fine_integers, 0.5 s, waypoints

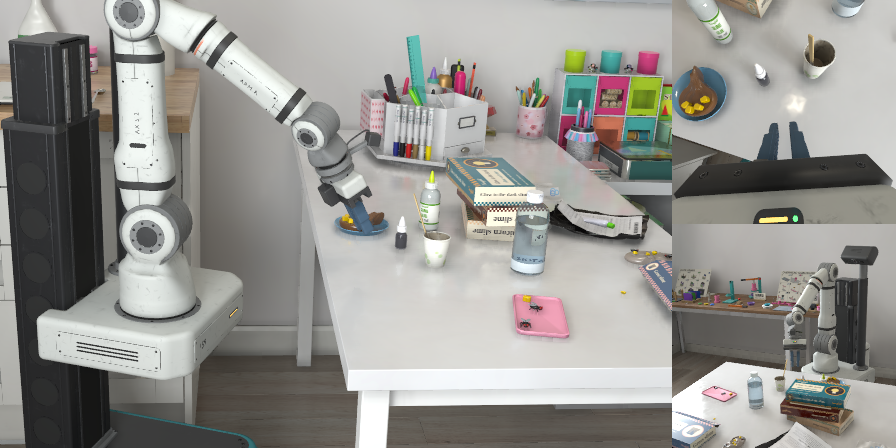R 432 112 73, 36 32 -88, 67 -74 1, 15. Base. Camera 827 -1571 662, -24 91 -32, 96 27 4
43206,11238,7294,-26935,-10477,-6873,1517,0,0,0

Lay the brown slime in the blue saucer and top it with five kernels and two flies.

51170,826,7242,-29379,-4577,-7982,1517,10,1,1
